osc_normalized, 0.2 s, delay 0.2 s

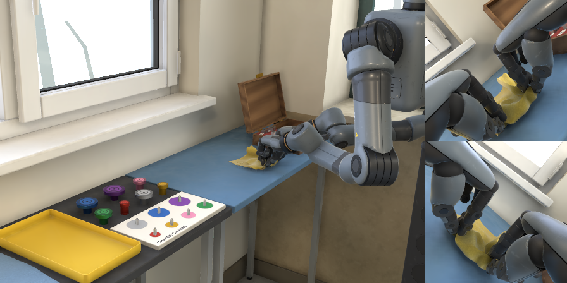R 448 9 24, 35 21 -91, 82 41 41, 0, tips 16 39 124, 24 52 125, 6 45 121, -14 43 56. L 431 85 27, 40 -10 -91, -90 16 -41, 0, tips 14 -40 123, 24 -49 125, 6 -52 124, -14 -43 57. Base. Camera -543 1459 618, 63 -71 -30, -74 -67 3

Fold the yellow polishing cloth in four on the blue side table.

[0.018, 0.006, 0.017, 0.000, 0.000, 0.000, 0.52, -0.004, -0.043, 0.005, 0.004, 0.038, -0.006, 0.000, 0.032, 0.005, 0.001, -0.001, 0.017, 0.022, -0.004, 0.016, 0.000, 0.000, 0.000, 0.49, -0.001, 0.079, 0.015, 0.005, -0.061, 0.003, 0.000, -0.045, 0.011, 0.001, 0.002, 0.016, 0.000, 0.000, 0.000]
